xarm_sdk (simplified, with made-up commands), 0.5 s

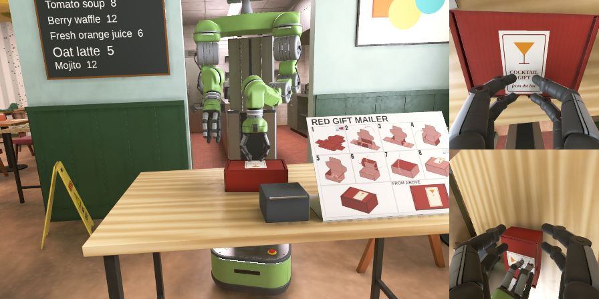R 499 -80 172, 42 5 -91, -90 -11 -42, 58, tips 18 -37 146, 18 37 146, -18 37 147, -18 -37 146. L 510 90 101, -1 -1 -100, 11 -99 1, 25, tips 18 20 147, 18 -21 147, -18 -20 147, -18 20 146. Base. Camera 1566 222 368, -95 -23 -22, -22 97 -4
right.set_servo_cartesian([499.2, -80.5, 171.7, -155.1, -0.1, -83.3])
right.set_gripper_position(393)
right.move_thumb(18.3, -37.2, 146.4)
right.move_index(18.4, 37.1, 146.2)
right.move_middle(-18.4, 37.4, 146.6)
right.move_ring(-18.4, -37.4, 146.1)
left.set_servo_cartesian([510.2, 90.0, 100.6, 179.7, 0.7, 6.6])
left.set_gripper_position(168)
left.move_thumb(18.4, 20.3, 146.6)
left.move_index(18.4, -20.6, 147.0)
left.move_middle(-18.4, -20.0, 146.6)
left.move_ring(-18.4, 19.8, 146.2)
base.move(0.0, 0.0, 0.0)

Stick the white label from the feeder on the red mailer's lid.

right.set_servo_cartesian([500.0, -80.6, 171.1, -155.1, -0.1, -83.4])
right.set_gripper_position(399)
right.move_thumb(18.3, -37.5, 146.4)
right.move_index(18.4, 38.0, 146.1)
right.move_middle(-18.4, 38.0, 146.5)
right.move_ring(-18.4, -37.8, 146.2)
left.set_servo_cartesian([510.1, 89.8, 92.1, 179.7, 0.9, 6.6])
left.set_gripper_position(165)
left.move_thumb(18.9, 20.7, 146.3)
left.move_index(18.4, -19.7, 146.2)
left.move_middle(-18.4, -19.5, 147.1)
base.move(-0.1, 0.0, 0.0)
